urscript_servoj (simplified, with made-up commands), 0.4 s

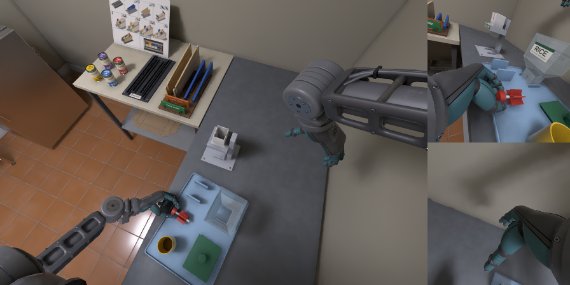R joints 134 12 -136 100 116 -82 162, 511 -133 372, 15 12 -98, -11 -99 -13, 96, tips 15 -12 123, 21 106 124, 4 106 125, -13 107 122. L joints -48 30 3 111 103 -39 -34, 232 206 28, -10 -79 -60, -99 12 0, 25, tips 14 -24 125, 24 -64 126, 7 -64 125, -10 -40 62. Torso joints 500. Base. Head 22 63. Camera 218 24 804, 42 17 -89, 38 -93 0
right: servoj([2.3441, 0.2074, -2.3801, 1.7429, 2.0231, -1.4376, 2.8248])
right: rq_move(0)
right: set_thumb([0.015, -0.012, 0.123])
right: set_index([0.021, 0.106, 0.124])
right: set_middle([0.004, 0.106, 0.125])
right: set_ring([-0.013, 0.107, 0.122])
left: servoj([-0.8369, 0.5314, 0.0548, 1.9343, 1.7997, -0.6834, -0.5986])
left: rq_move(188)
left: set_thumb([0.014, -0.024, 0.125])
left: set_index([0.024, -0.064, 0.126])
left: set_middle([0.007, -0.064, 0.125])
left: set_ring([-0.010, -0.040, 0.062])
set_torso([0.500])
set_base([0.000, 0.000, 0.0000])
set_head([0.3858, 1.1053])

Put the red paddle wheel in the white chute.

right: servoj([2.3451, 0.2075, -2.3793, 1.7416, 2.0239, -1.4391, 2.8235])
left: servoj([-0.8624, 0.6597, 0.0881, 2.1038, 1.7407, -0.5995, -0.3541])
left: rq_move(228)
left: set_thumb([0.017, -0.040, 0.121])
left: set_index([0.023, -0.055, 0.123])
left: set_middle([0.006, -0.059, 0.124])
left: set_ring([-0.010, -0.041, 0.057])
set_head([0.3837, 1.1050])
